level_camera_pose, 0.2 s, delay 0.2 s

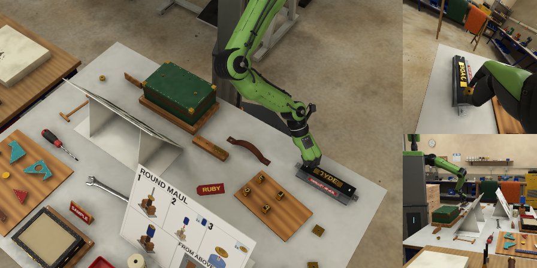R 378 1268 785, 11 99 2, 44 -3 -90, 9, tips 15 30 124, 15 64 125, 6 45 62, -10 43 56. Base. Camera 2150, -1 81 58, 100 1 0
R595817446511599502544497410009t500500500i500500500m500500500r500500500 B500500500

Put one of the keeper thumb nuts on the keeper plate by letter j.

R594819447510600501543497410000t500514496i502485495
